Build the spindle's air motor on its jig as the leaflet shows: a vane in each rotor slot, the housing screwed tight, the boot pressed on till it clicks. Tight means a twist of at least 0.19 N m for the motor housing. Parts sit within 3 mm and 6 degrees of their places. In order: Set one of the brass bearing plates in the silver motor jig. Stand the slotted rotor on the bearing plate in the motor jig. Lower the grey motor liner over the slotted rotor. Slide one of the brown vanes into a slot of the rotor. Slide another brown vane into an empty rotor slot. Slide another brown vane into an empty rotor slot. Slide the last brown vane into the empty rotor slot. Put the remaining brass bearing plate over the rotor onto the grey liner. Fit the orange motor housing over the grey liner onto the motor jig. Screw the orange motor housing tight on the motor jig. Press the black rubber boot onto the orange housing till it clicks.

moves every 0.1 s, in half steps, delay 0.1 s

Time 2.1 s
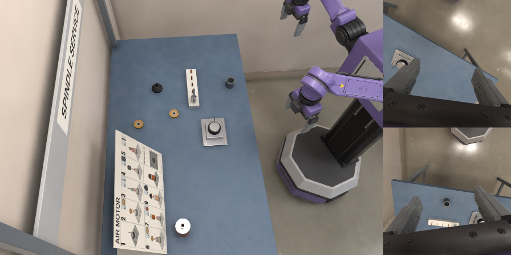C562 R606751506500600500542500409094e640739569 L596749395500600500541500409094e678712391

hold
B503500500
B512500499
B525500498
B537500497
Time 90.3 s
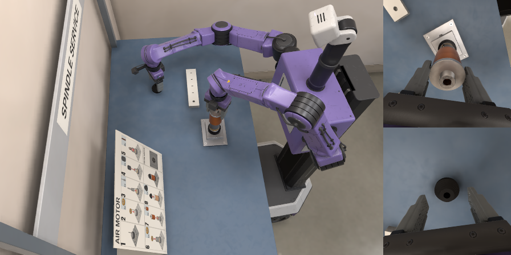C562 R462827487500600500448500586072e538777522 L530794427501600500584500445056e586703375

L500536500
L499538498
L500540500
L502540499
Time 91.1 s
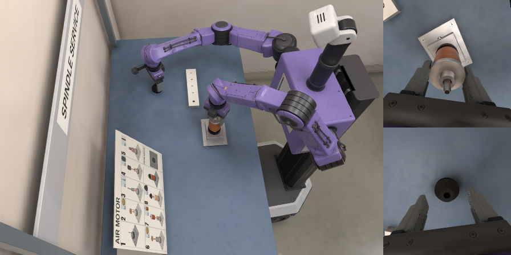C562 R462827487500600500448500586072e538777522 L530808426501600500584499445056e582706379

L500504500
L500502500501498502500
hold
hold
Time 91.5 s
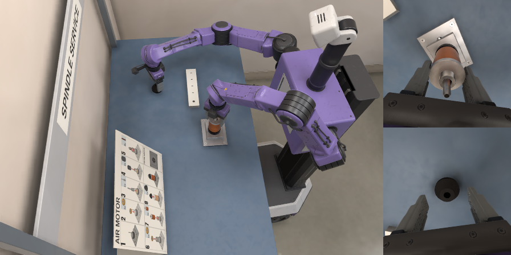C562 R462827487499600500448500586072e538777522 L530808426501600500584499446056e581707380

L498502501501544502500e483510475
L500502500501588502500
L500502500500618500500
L500502500502624499500e459528442
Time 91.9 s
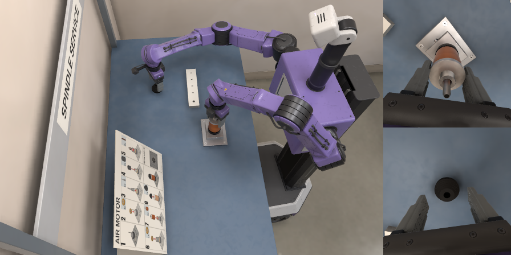C562 R462827487499600500448500586072e538777522 L530808426500600499553499415056e578709374

L500500500502626499500
L500500500502624499500e458540445
L500500500502624499500
L500500500502624499500e463546451
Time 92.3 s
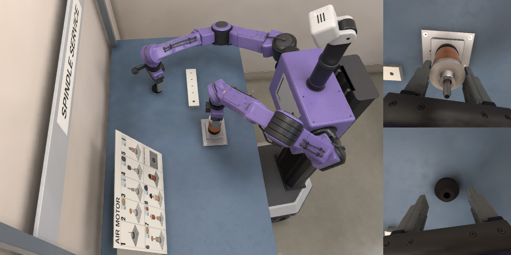C562 R462827487499600500448500586072e538777522 L530808426500600500486500401056e572713366

L500500500500624500500
L500500500500622500500e467550458
L500500500500622500500
L500500500501622497500
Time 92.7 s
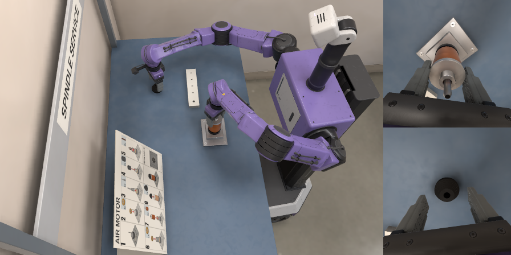C562 R462827487499600500448500586072e538777522 L530809427499600500420499440056e566721358

L500500500499624498500e474554468
L500500500499624498500
L499500498501624497500
L499500498501622497500e480554476
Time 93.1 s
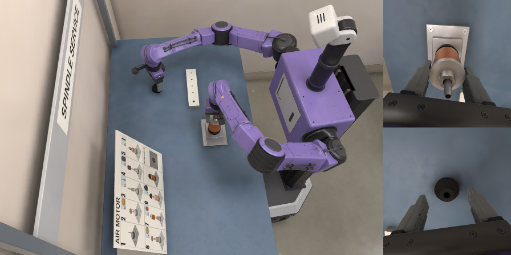C562 R462827487499600500448500586072e538777522 L530809427499600499401499515056e561731352

L499500498501622497500
L499500498499624498500e481558484
L497500499499624498500
L497500499500624500500e485556492
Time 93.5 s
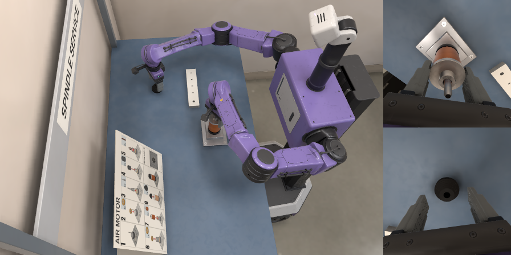C562 R462827487499600500448500586072e538777522 L530809427500600500442500581056e558741348

L497500499500622500500
L497500499500624500500e488556494
L498500501500624500500
L498500501500624500500e491556500
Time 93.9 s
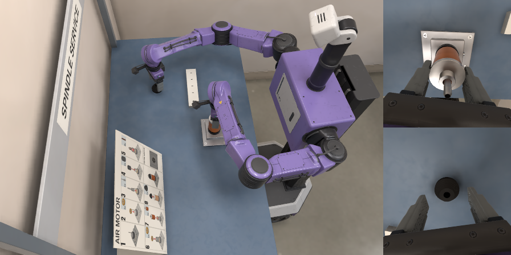C562 R462826487499600500448500586072e538777522 L530809426500600500517500599056e555750346

L498500501500624500500
L498500501500624500500e495554503
L498500501500624500500
L498500501500622500500e497556508
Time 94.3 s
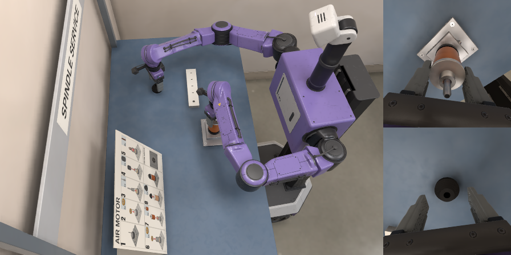C562 R462827487499600500448500586072e538777522 L530809426500600500587500549056e554762346

L498500501500624500500
L498500501500616500500
L498500501502580499500
L498500501502538499500
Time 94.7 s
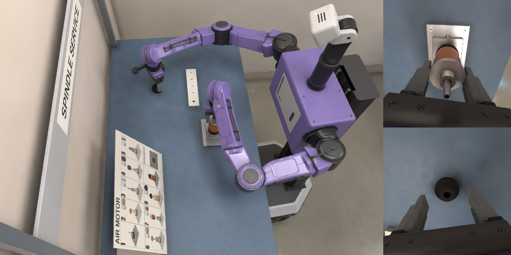C562 R462826487499600500448500586072e538777522 L530809426500600500598500481056e554770348

hold
hold
hold
L498500501500500500514
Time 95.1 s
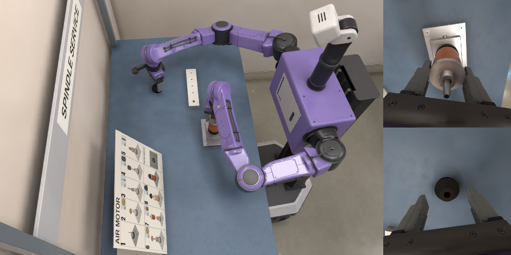C562 R462826487499600500448500586072e538777522 L530809426500600500597500476056e554771348

hold
hold
hold
L503500501500474500500e499492498
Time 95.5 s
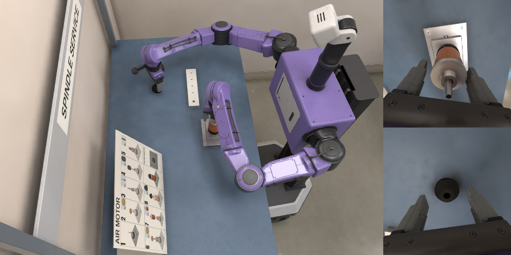C562 R462827487500600500448500586072e538777522 L529809426500600500597500476070e554771348

L503500501500430500500e499476494
L502500499500392500500
L500498500500374500500e501448493
L500498500500370500500
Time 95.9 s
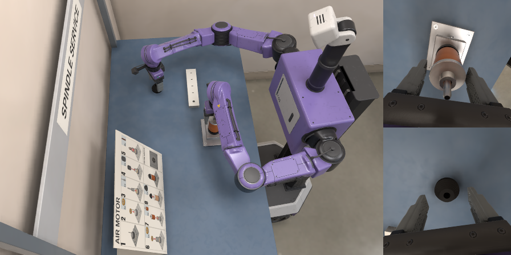C562 R462827487500600500448500586072e538778522 L530809426500600500598500522070e554767347

L500498500500370500500e504446498
L500500500500372500500
L500500500500372500500e506450499
L500498500500370500500
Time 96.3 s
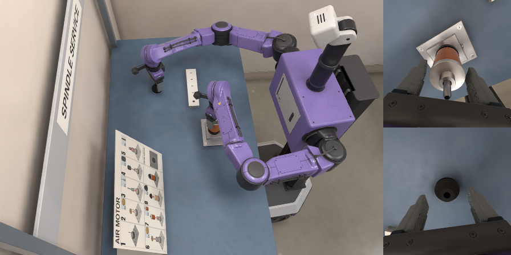C562 R462827487500600500448500586072e538777522 L530809427500600500540500591070e555754347

L502498499500370500500e509452500
L502498499501370502500
L500500500501372502500
L500500500500372500500e514444511
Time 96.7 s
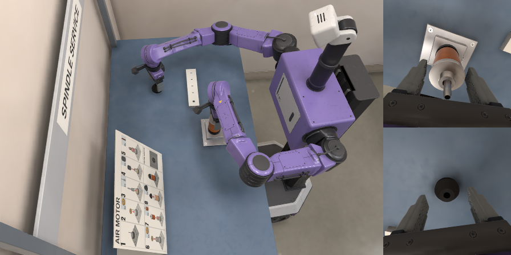C562 R462827487500600500448500586072e538777522 L530809426500600500469500595070e556747347

L500500500500370500500
L500498500500370500500e517448516
L500498500500370500500
L502498499500372500500e519450522
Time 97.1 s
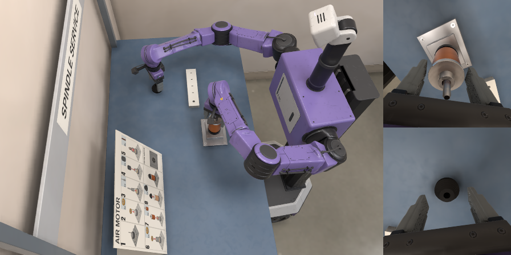C562 R462827487500600500448500586072e538777522 L530809427500600500409500541070e559736350

L500498500500370500500
L500500500500370500500e525450528
L500500500500370500500
L500500500500372500500e527452534
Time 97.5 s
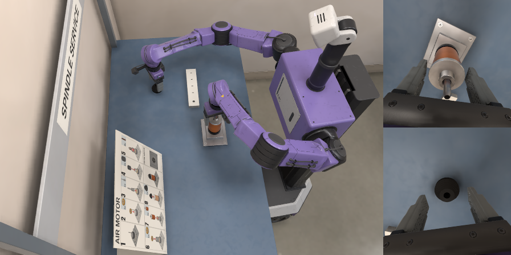C562 R462827487500600500448500586072e538777522 L530809427500600500408500460070e563726355

L500498500500372500500
L502498499500372500500
L502498499500370500500e534456544
L500500500501370502500
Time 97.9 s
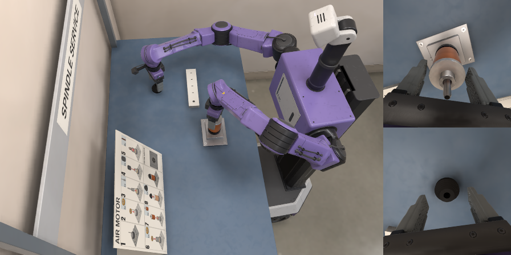C562 R462827487500600500448500586072e538777522 L530809427500600499468500405070e569717362

L500500500500370500500
L499500498500372500500e538468553
L500498500500372500500
L500498500500372500500
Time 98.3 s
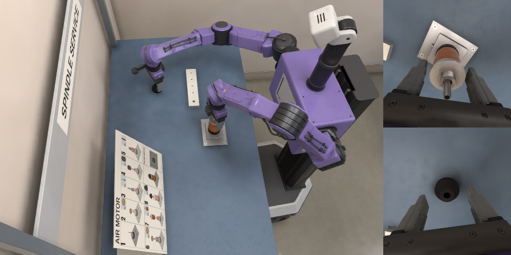C562 R462827487500600500448500586072e538777522 L530809427500600500549500413070e576710372

L500498500501372502500e529482542
L500500500501370502500e524488535
L501500497500370500500
L499500498500396500500
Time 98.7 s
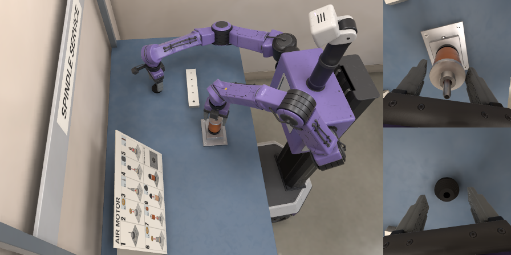C562 R462827487499600500448500586072e538777522 L530809427500600500597500477070e582706380

L500500500500440500500
hold
hold
L499500498500502500460
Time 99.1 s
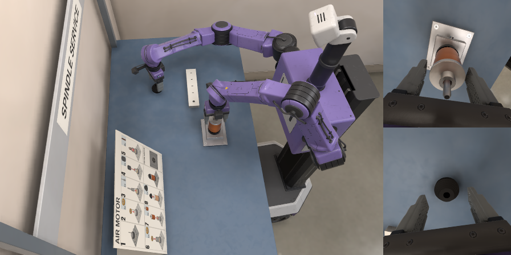C562 R462827487499600500448500586072e538777522 L530809427500600500599500514070e585705386

L500500500500502500460
L500498500500500500460
L498498501500500500490
L498498501500500500490
L498498501500500500490
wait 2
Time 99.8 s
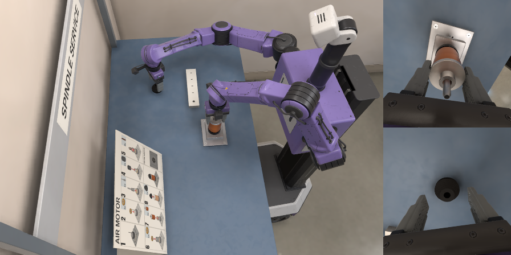C562 R462827487499600500448500586072e538777522 L530809426500600500599500514056e585705386

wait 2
L500498500500548500500e485504474
L500500500500594500500
L500500500500624500500
L498498501500628500500e459518438
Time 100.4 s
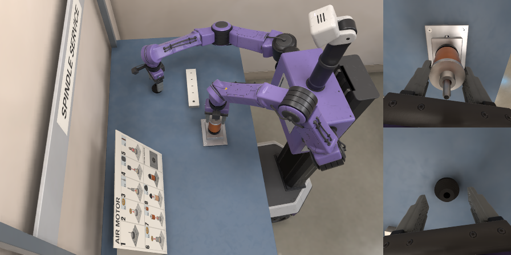C562 R462827487500600500448500586072e538777522 L530809426500600500597500478056e583706382

L498498501502630499500
L498498501502630499500
L500498500502630499500e458532440
L500498500500628500500
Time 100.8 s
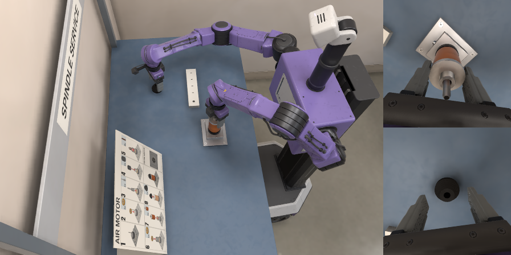C562 R462827487499600500448500586072e538777522 L530809426500600500549500413056e576710372

L500498500500628500500e461542446
L500498500501628497500
L500498500501630497500
L500498500499630498500e466552456
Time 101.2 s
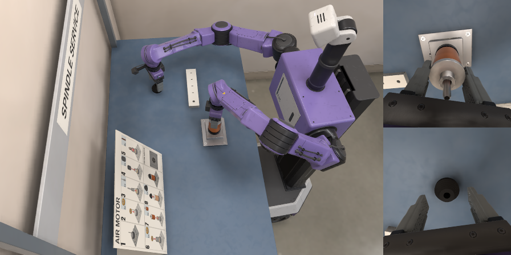C562 R462827487500600500448500586072e538777522 L530809426500600500469500405056e569717362

L498498501502630499500
L500498500502628499500
L500498500502628499500e475554466
L500498500502630499500
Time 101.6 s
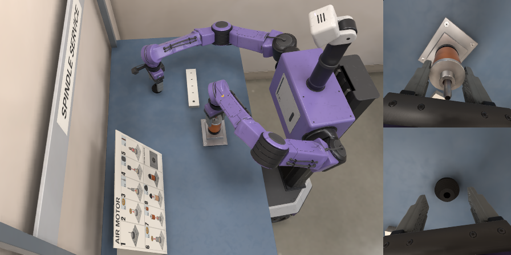C562 R462827487499600500448500586072e538777522 L530809426500600499409499459056e563726355

L500498500502630499500e476560474
L500498500501630497500
L500498500499628498500e480560481
L500498500499630498500
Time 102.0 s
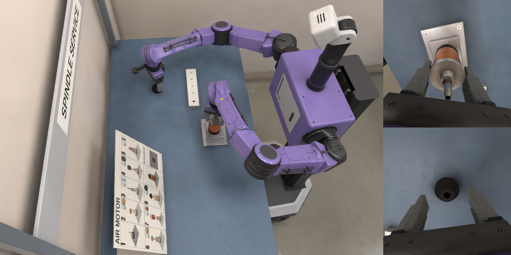C562 R462827487499600500448500586072e538777522 L530809427499600500408499540056e559736350

L500498500499630498500e485558487
L500498500499630498500
L498498501499630498500e488554494
L498498501499630498500
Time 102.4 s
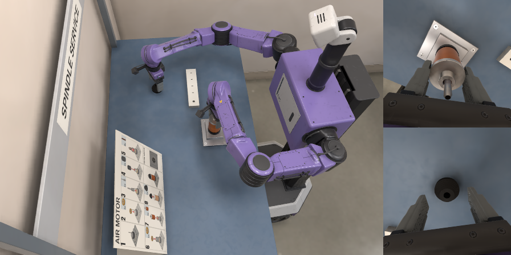C562 R462827487499600500448500586072e538777522 L530809426500600500468500595056e556747347

L498498501500630500500e490558498
L500498500500630500500
L500498500500630500500e494560501
L500498500502630499500
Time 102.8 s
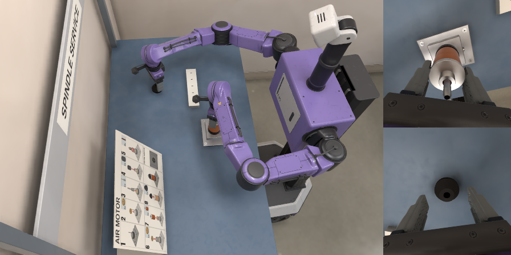C562 R462827487499600500448500586072e538777522 L530809426500600500548500587056e554757346

L500498500502630499500e496554506
L500498500502630499500
L500498500502630499500e499554512
L500498500502622499500
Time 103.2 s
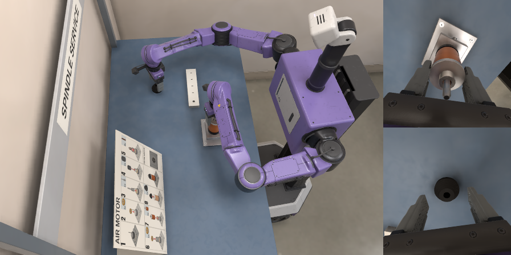C562 R462827487500600500448500586072e538778522 L530809427500600500597500523056e554767347

L500498500500584500500e501536511
L500498500499540498500
hold
hold
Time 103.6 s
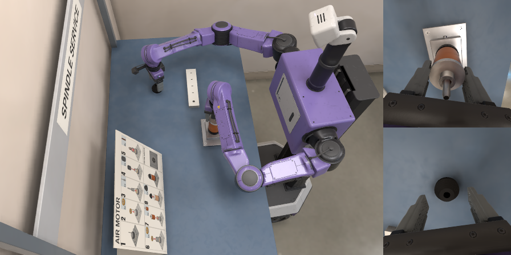C562 R462827487499600500448500586072e538778522 L530809427500600500597500476056e554774348

hold
L500498500499500498514
hold
L500498500
hold
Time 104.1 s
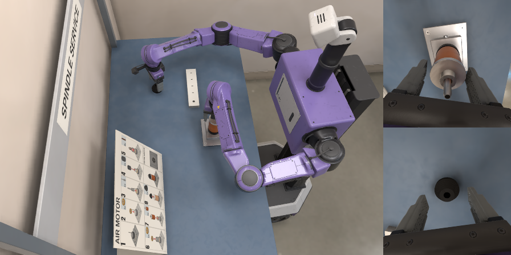C562 R462827487500600500448500586072e538777522 L530809426500600500597500476070e554774348

L503500501500474500500
L503500501500430500500e499474494
L500500500500392500500
L500498500500376500500e499450494
